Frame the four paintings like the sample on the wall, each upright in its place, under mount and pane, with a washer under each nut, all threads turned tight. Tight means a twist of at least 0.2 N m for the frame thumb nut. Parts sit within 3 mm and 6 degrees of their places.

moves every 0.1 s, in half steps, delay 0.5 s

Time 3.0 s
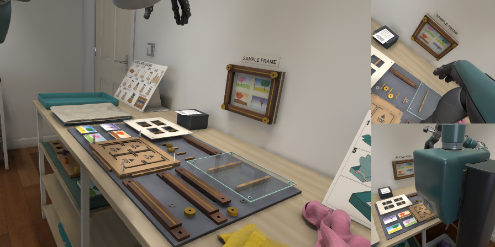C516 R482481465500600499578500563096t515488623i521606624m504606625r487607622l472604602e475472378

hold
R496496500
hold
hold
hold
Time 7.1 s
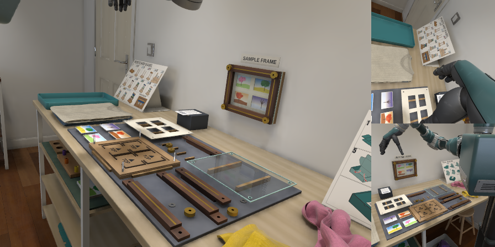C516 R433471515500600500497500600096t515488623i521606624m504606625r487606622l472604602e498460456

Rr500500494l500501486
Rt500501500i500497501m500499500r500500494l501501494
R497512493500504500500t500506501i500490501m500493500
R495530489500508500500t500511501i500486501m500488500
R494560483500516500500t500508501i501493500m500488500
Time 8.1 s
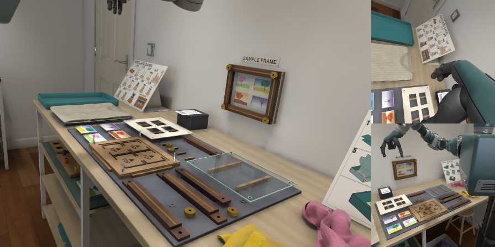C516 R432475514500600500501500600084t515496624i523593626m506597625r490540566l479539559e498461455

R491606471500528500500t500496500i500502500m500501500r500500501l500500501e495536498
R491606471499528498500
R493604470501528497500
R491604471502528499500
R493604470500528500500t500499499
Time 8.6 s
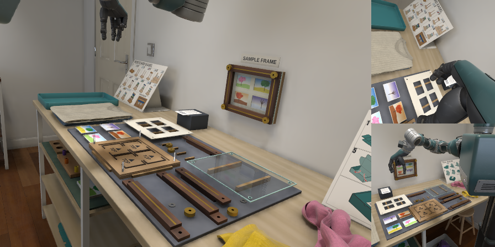C516 R431501508500600499524501597069t515506625i524590626m506591625r490540566l479539559e499469452

R492606473500528500500e481552502
R493606472500528500500e479550501
R492606473500528500500
R491604471500528500500
R491604471500528500500
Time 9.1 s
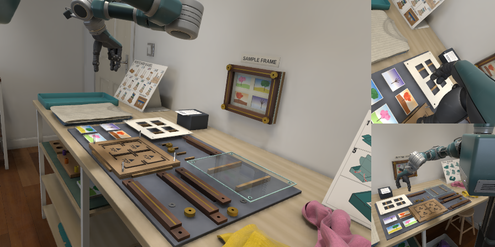C516 R429529501500600500547500588073t515503625i524591626m506591625r490540566l479539560e496481453

R491602471500528500500
R493600472500526500500e469552490
R494582478500522500500e475538494
R495560485502514499500e482526495
R496532491502508499500
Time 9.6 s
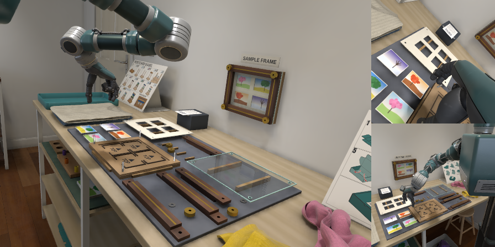C516 R428556494500600500568500574074t515502624i524591626m506591625r490540566l479539560e490496454

R497512495
hold
hold
hold
hold
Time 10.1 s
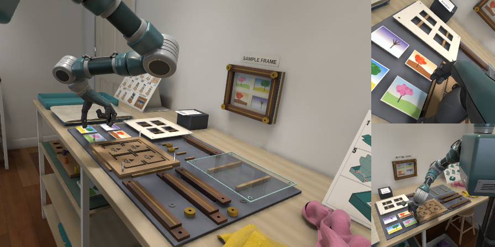C516 R426577489500600500580500560074t515502624i524591626m506591625r490540566l479539560e482508452

hold
R496498497
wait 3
R499514498
R499532498500498500500
R499546498
R498550501498498501500
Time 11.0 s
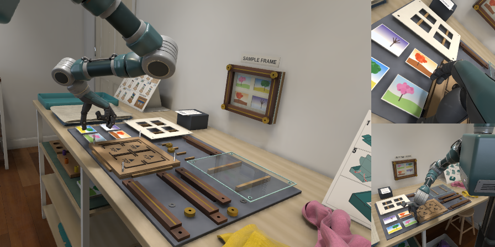C516 R426577489500600500580500559074t515502624i524591626m506591625r490540566l479539560e482509452

R498544501
R499534498
R498518496
hold
hold
hold
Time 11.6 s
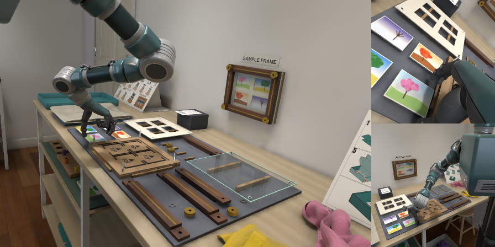C516 R426586489500600500580500560074t515502624i524591626m506591625r490540566l479539560e480512451

Rt500507500i500495500m500494500
Rt500513500i500490500m500489500
Rt500513500i500489500m500488500
Rt500510500i500489500m500489500
Rt500504500i500501500m500500499r500500499l500500499
Rt501509500i500500499m500499499r500500497l500500498
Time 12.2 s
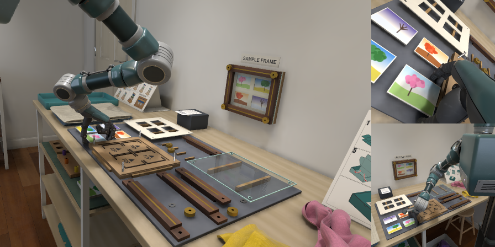C516 R426590489500600499580501561074t515502624i524591626m506591625r490540566l479539560e479513450

Rt501511500l501500497
Ri500496500m500495500r500500497
R499490498i499495500m500494499r500500497l501501498
R499472498t500508499r500500497l501500498e508486507
R504450498r500500497l500500498e517476508
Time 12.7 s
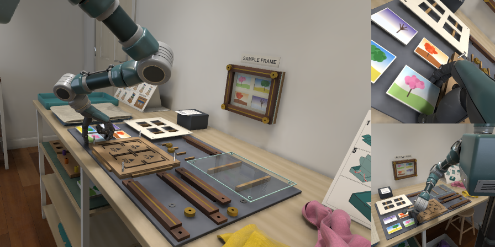C516 R426590489500600499580501560059t515509624i524584626m506583625r490540566l478539559e479513450

R513430494e528466502
R538436486498500496500i500496500r500501497l500500498
R569460478
R590484471496500495500r500501497l500501498
R599496466494500496500
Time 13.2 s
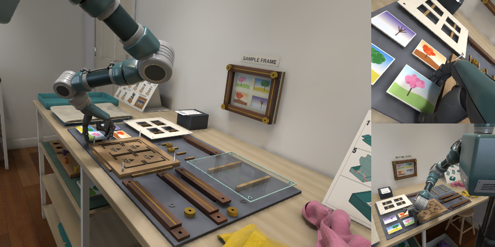C516 R426587489499600499580501561058t515511625i523584625m506584625r490540561l479540555e480512450

R600500468494500496500
R600500468496500495500r500501499l500501499e555430447
R593506471496500495500
R583516474
R559528481496502497500
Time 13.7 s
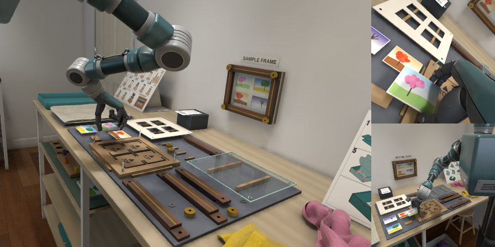C516 R442576484502600497580500561058t515511624i523584625m506583625r490541557l478540552e491502445

R530536488
R505532496
hold
R497502499
hold
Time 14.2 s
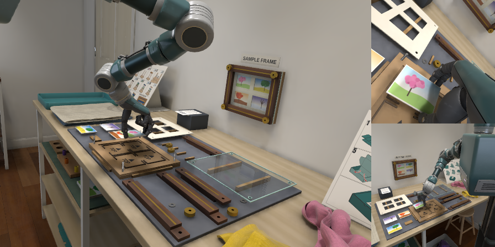C516 R466578477505600493580500560058t515511624i524584625m506583625r490542556l478542551e504487432

hold
R498510496499498503500t499508500i500497500m500496500r499501500
R498518496498496505500t499507500m500497500
R496518497i500498500r500500501l501500501
R496512500t500506499r500500502
R496506500r500499502l501499502
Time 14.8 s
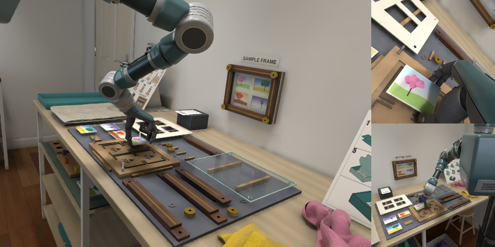C516 R468583476505600492580500560058t515511624i524584625m506583625r490542556l478542551e503488431

Rt501505500
Rr500500501
Ri500498500m500497500r500500501l500500501
Rr500500501
R499496498496502497500
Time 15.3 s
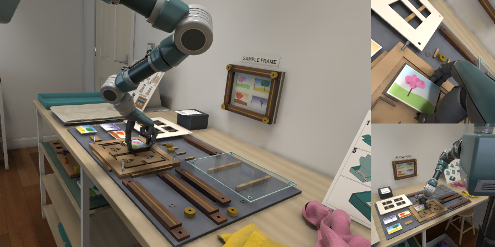C516 R467587476503600491579503561058t514510624i524584625m506584625r490542558l479542552e503489431

R498496496496502495500r500500501
R497498499496502497500
R496502500
hold
hold
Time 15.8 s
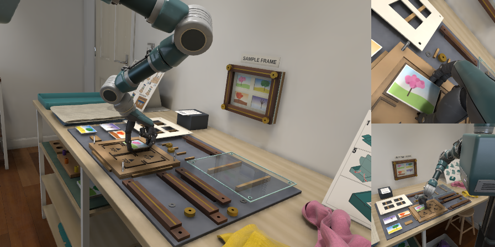C516 R468587476503600491579503561059t515510624i524584625m506584626r490542559l478541554e503489432

hold
Rt500503500i500499500m500499500
Rt499500500i500499500m500499500
Rt500499500i500501500m500501500
Rt500498500i500502500m500502500
Rt500498500i500503500m500503500
Rt500497500i500503500m500503500
Ri500503500m500503500
hold
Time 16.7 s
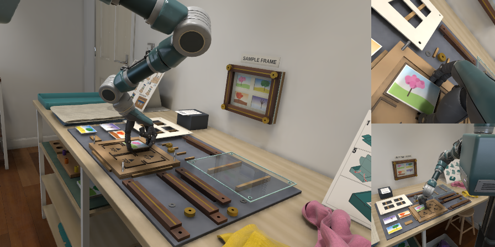C516 R467587476505599489580503560060t515509625i524584625m506584626r490542560l478541554e502490433

Ri500503500
R499498498
R499488498i500503500
R499470498i500503500
R493454508i500501500l500500501
R480444523503500501500i500499500r500499503l500499502
R462454547505500502500r500498503l501498503
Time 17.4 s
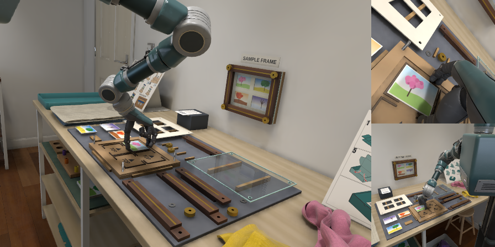C516 R467587476505599489580503560067t515506625i524587625m506589626r490542560l478541554e502490433

R447476565508500503500r500498503l501499503e479520543
R438492580508500503500i500499500r500500502l501499502
R437498581509500505500r500500502l500500502
R439502577509500505500r500500502
R442512569511500504500
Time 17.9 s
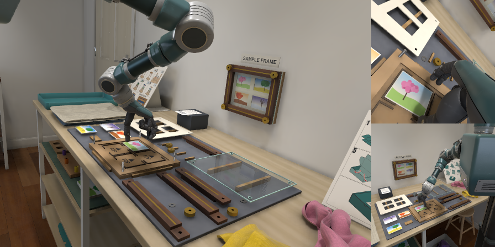C516 R466579478504599490580503560068t515506625i524590625m506589626r490541561l478540555e504487432

R458522551
R479532526
R494528505
R498516496
hold
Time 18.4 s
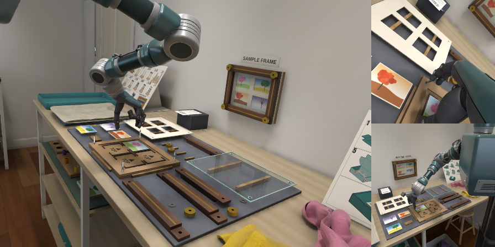C516 R452576498501600497580501560068t515506625i524588625m506589626r490540565l479539559e495495445

hold
hold
R498516496501498502500t500497500i500503500m500503500
R498532496e495506503
R498538496
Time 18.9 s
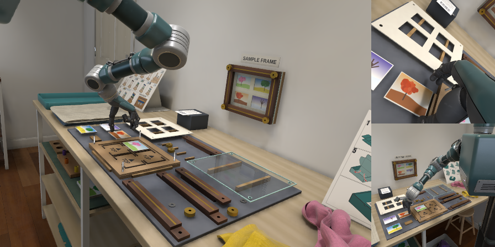C516 R446583505500600500580500560068t515506625i524588625m506589626r490540566l478539559e489501449

R498530501502500499500
R496518497
R498506496
hold
hold
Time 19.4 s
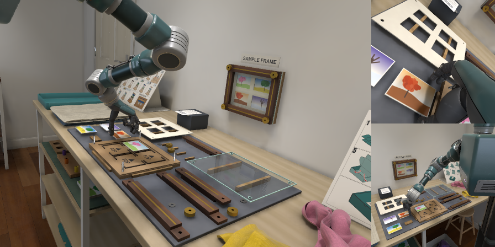C516 R446587505499600500579501561072t515503625i524591625m506591626r490540566l478539559e489502449

Rt500502500i500497500m500497500
Rt500508500i500492500m500492500
Rt500511500i500488500m500488500
Rt500511500i500488500m500488500
Rt500499500i499500500m500500499
Rt501505500i499500500m500500499r500501499
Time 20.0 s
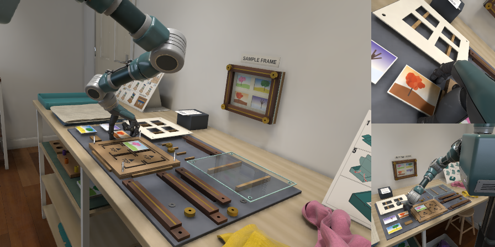C516 R446590505500600500579500561073t515503625i524591625m506592626r490540566l478539559e487504449

Rt501510500i500499500m500499499r500500497l501500497
Rt501509500i500497500
R497496499i500495500m500496500r500500497
R499482498t500508499r500500497l501501498
R499464498m500495499r500500497l501501498
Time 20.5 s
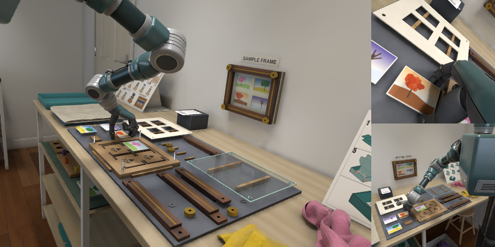C516 R446590505500600500579500561059t514508625i524582626m506582626r490540566l478539559e487504449

R500442491r500500497l500500498
R500430478499500498500r500500497l500500498
R508444447496500497500
R512470419496500497500m500497500r500501498l500501498e533472467
R515492400494500496500e531476463
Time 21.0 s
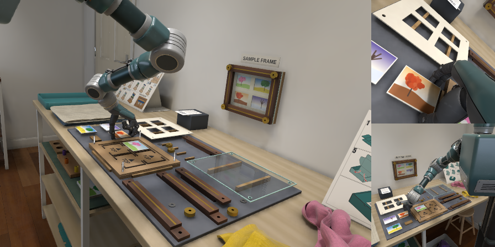C516 R446589505500600500579500561058t515510625i524583626m506583625r490540562l479539556e488503449

R516498397494500496500
R516502397494500496500r499501499l500501499
R515504400496502495500
R513514410496502495500
R511526426r500502499
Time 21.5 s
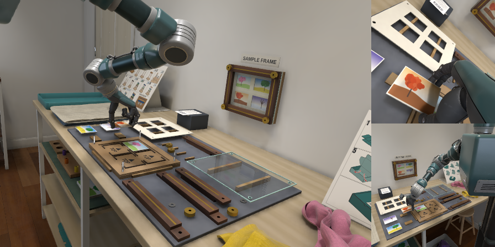C516 R448576495501600499579500561058t515510624i524583626m506583625r491540558l479540553e494497445

R505534455497500499500
R500534482
R497522499e494506507
hold
R498500501
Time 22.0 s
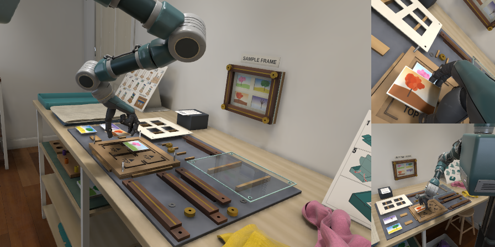C516 R452577470504600495580500560058t515510624i524583626m506583625r490541557l478541551e500494435

hold
hold
hold
R498510496502500499500t501507500i500496500
R496518497504498500500t501506500i500497500r500500501
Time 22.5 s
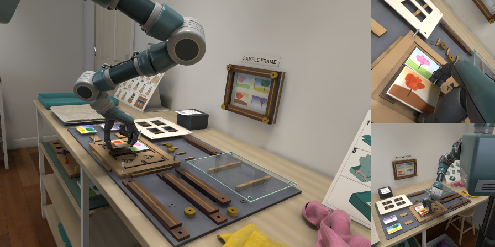C516 R453583465505600493580500560058t515510624i524583626m506583625r490543556l478541551e499496434

R496518497t501505500m500497500l500500501
R496512502t500505500m500498500r500499502
Rl501499502
Rt500504500i500498500r500499502
hold
Rl500500501
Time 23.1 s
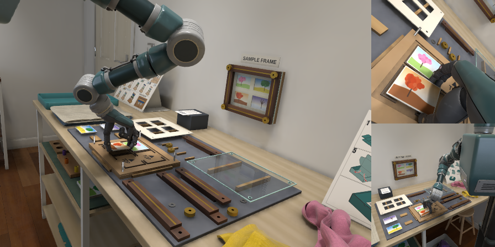C516 R453586465505600495579499561058t515510624i524583626m506583625r490543556l478542551e499497433

Rr500500501
R497500499500502500500l500500501
hold
hold
R497500499499500498500
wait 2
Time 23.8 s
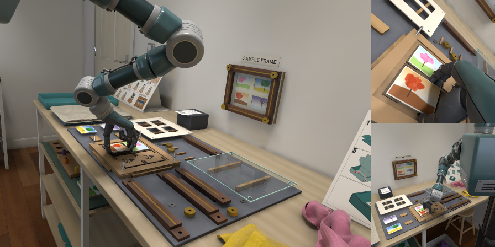C516 R453587465505600495579499561058t515509624i524583626m507583626r490542559l478541554e498498433

hold
Rt501503500i500499500m500499500
Rt500501500
Rt500499500i500501500m500501500
Rt500498500i500502500m500501500
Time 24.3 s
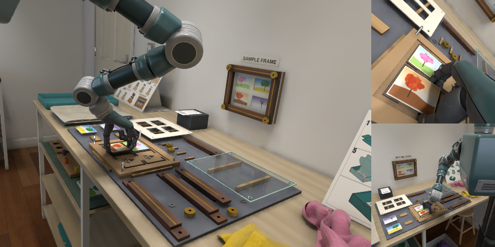C516 R453587465505600495580499560059t514509624i524583626m507584626r490542560l478540554e498499434

Rt500497500i500503500m500502500
Rt500496500i500504500m500503500
Rt500495500i500505500m500504500
Rt500494500i500506500
Rt500493500i500507500
Rt500492500i500508500m500503500
Rt500491500i501509500
Rt500490499i501510499m500503500
Rt501488499
Ri501511499m500500501
R499500498t500487499i501512499m500499500
Rt500487499i500507500
R496494497t500486499
R496478497i501508500
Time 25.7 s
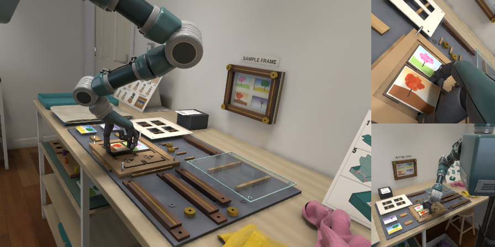C516 R453587465505600495580499560062t514509625i524583626m507589625r490542560l478540554e498498434

R496460500t500490498
R483448519t500505500
R463450540503500501500t500509501
R441466561i499497500r500500502l500500502e471520547
R426486573502500504500i499494500r500498503l501499503e455534559
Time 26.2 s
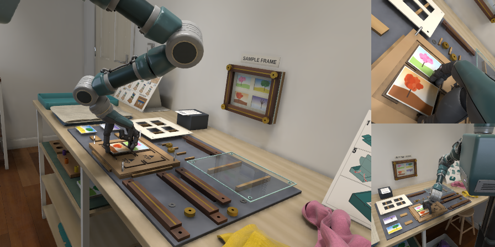C516 R452586465505600495580499561073t514500624i524589626m507588625r490542560l478540554e498498434

R421496580504500503500t501502500r500499505l501498503e446540563
R421498580504500503500r500499503l500499503
R422498579r500500502l500500502
R422498579504500503500r500500502
R422498579504500503500
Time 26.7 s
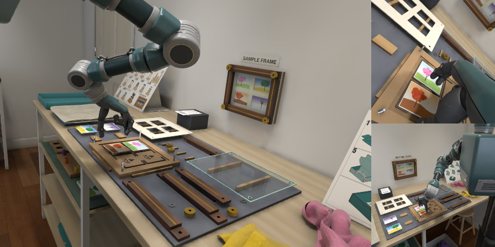C516 R444576474504600496580499560071t514504624i524592626m507588625r490542561l478540555e497498438

R423498576504500503500e431516555
R427504575504500503500e432512552
R434514567
R457526540
R482534513
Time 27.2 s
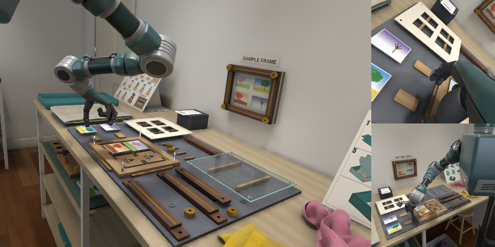C516 R424576496502600498580500560068t515505624i524589626m507588625r490540566l479539559e480509454

R499526498
hold
hold
hold
R497516499501498502500t500497500i500503500m500503500
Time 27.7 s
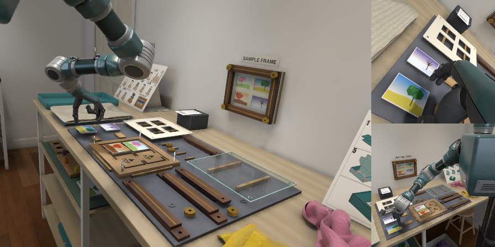C516 R409580512501600499580500560068t515505624i524589626m507588625r490540566l479539559e463513465

R497534499
R499542498
R497534499
R497520499
hold
hold
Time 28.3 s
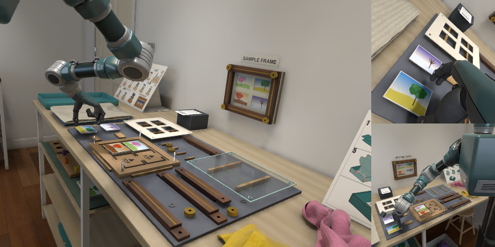C516 R410583512500600500580500561069t515505624i524589626m507589625r490540566l479539559e462514465

R499498498
Rt500503500i500498500m500497500
Rt500509500i500493500m500492500
Rt500512500i500489500m500488500
Rt500512500i500489500m500488500
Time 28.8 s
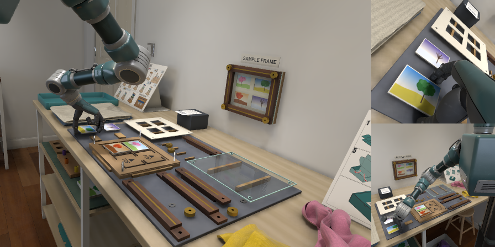C516 R410591512500600500579500561073t515503624i524591626m507591625r490540566l479539559e460517463

Rt499500500i500501500m500499500
Rt500505500i500501500m500499499r500500499
Rt501510500i499500500m500498499r500500497l500500497
Ri499497500l501500497
R499496498i500496499m499494499r500500497
R499480498t500508499i500495500r500500497l501501498e508488507
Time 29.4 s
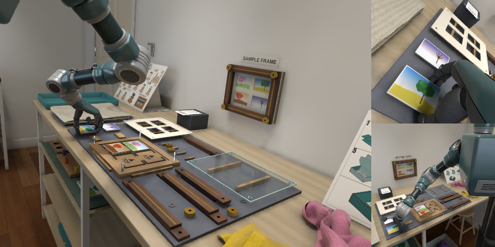C516 R410591512500600500579500561058t515509625i524583626m507582626r490540566l479539559e461517463

R500458496l500500498e513480509
R508436489i500496500m500495499r500500497l500500498e528474507
R522428481r500500497l500500498
R548446462499500498500
R571474444i500497500r499501497l500501498
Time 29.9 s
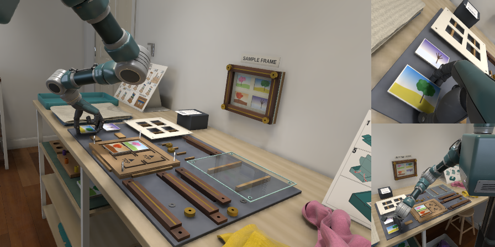C516 R410590512500600500579500561058t516511625i524584625m506584625r490540563l479539556e461517463

R585496433496500497500
R587500432e579466447
R587502432496500497500r500501499l500501499e576458446
R587502432
R587500432498502496500
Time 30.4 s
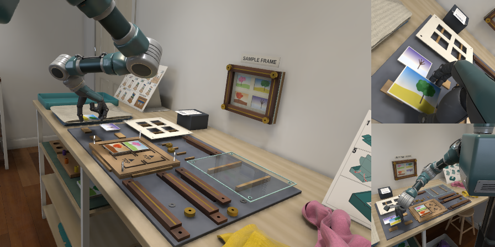C516 R417576506500600500579500561058t515510624i524584625m506583625r491540559l479540553e469511463

R587500432498502496500t499509500r500502499
R585500433496500497500
R587500432
R587500432497500499500
R586502430496502497500
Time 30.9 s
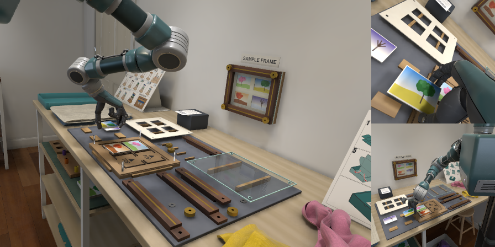C516 R440576489502600498579500561058t515510624i524584625m506583625r490541557l478541551e489503448

R587500432
R586502435498500496500
R579510438
R567522446497500499500
R540532468
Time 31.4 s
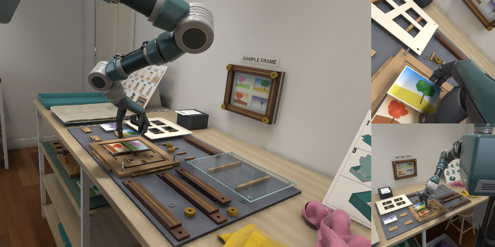C516 R462576472503600495580500561058t514510625i524584625m506583625r490543556l478542551e504488431

R514536487
R497526499t501509500
hold
R497500499
hold
